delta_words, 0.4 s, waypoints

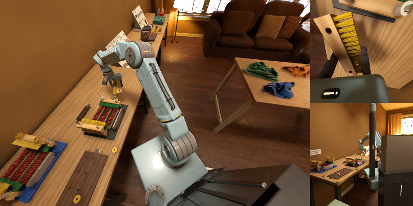R -303 539 540, 5 98 -19, -97 0 -23, 56. Camera 1466, 0 81 59, 100 0 0

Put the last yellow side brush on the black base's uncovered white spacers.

R right 8 up 21 near 32 ccw 31 close 9
